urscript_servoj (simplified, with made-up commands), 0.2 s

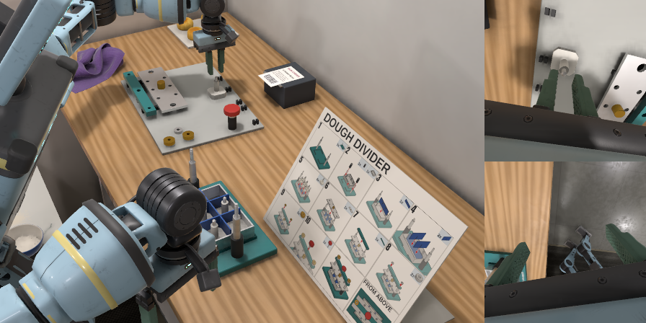R joints 142 64 -93 104 -76 104 -99, 468 -362 1058, 0 0 -100, -64 -77 0, 110. L joints 142 79 -116 78 95 -87 -67, 460 614 921, 0 -1 -100, -90 -43 0, 22. Torso joints 385. Base. Camera 577 -953 1789, -2 79 -61, 100 2 -1
right: servoj([2.4710, 1.1140, -1.6270, 1.8158, -1.3213, 1.8234, -1.7200])
right: rq_move(0)
left: servoj([2.4797, 1.3852, -2.0326, 1.3687, 1.6603, -1.5264, -1.1612])
left: rq_move(204)
set_torso([0.385])
set_base([0.000, 0.000, 0.0000])

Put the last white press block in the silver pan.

left: servoj([2.4768, 1.3833, -2.0305, 1.3603, 1.6562, -1.5240, -1.1671])
set_base([0.000, 0.000, 0.0001])
